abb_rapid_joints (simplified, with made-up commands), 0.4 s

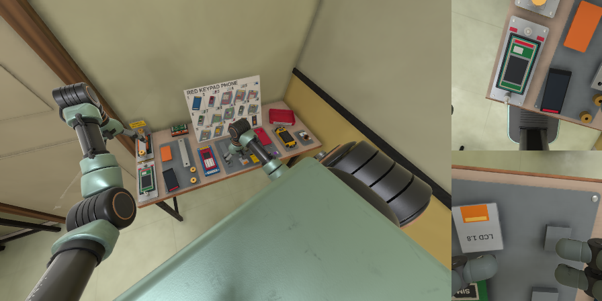R joints 3 19 101 20 -102 -80, 432 -328 38, 1 2 -100, 12 99 2, 44, tips 0 -31 130, 12 30 131, -12 30 131. L joints 52 -18 63 -12 -116 99, 625 88 245, 0 0 -100, 0 -100 0, 126, tips 0 75 145, 12 -74 147, -12 -74 147. Torso joints 823. Base. Head -35 55. Camera 113 -42 735, 46 -32 -82, -57 -82 0
T_ROB_R: MoveAbsJ [2.5,18.9,100.7,20.4,-102.2,-79.5], v10, fine, tool0;
T_ROB_R: g_MoveTo 44.0;
T_ROB_R: Set_thumb [0.0,-31.2,129.6];
T_ROB_R: Set_index [11.5,30.1,131.1];
T_ROB_R: Set_middle [-11.5,29.6,131.0];
T_ROB_L: MoveAbsJ [52.2,-17.6,62.6,-11.9,-115.6,98.9], v10, fine, tool0;
T_ROB_L: g_MoveTo 126.1;
T_ROB_L: Set_thumb [0.0,75.1,145.4];
T_ROB_L: Set_index [11.5,-74.1,146.5];
T_ROB_L: Set_middle [-11.5,-74.1,146.5];
Set_torso [822.9];
Set_base [0.0,0.0,0.0];
Set_head [-34.8,55.4];

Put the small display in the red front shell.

T_ROB_R: MoveAbsJ [-2.1,28.1,101.5,29.4,-97.6,-80.3], v150, fine, tool0;
T_ROB_R: g_MoveTo 43.7;
T_ROB_R: Set_thumb [0.0,-31.6,129.4];
T_ROB_R: Set_index [11.5,29.9,131.1];
T_ROB_R: Set_middle [-11.5,30.2,131.1];
T_ROB_L: MoveAbsJ [52.3,-17.5,62.4,-11.8,-115.5,98.9], v10, fine, tool0;
Set_base [-0.1,0.1,0.0];
Set_head [-34.7,55.3];
